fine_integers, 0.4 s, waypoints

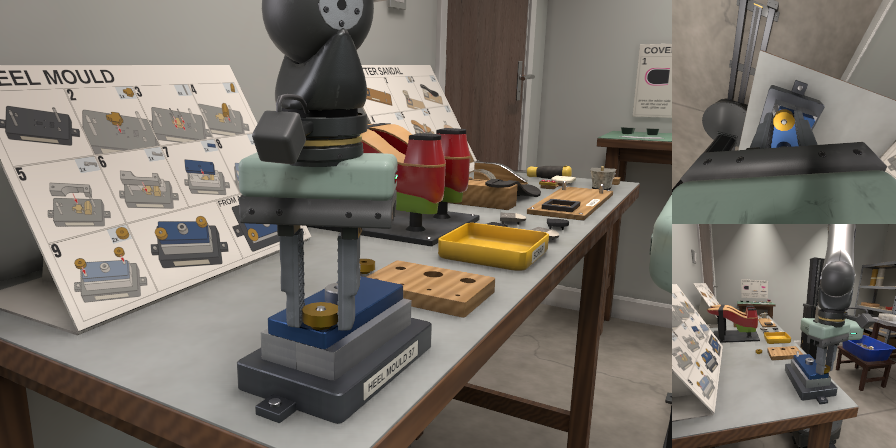R 537 -294 877, 0 0 -100, 39 -92 0, 29. Camera 919 -36 1060, -82 -52 -24, -54 84 -1
53696,-29392,87668,30750,6231,-12,2892

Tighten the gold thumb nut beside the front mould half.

53669,-29414,87839,31368,379,47,85
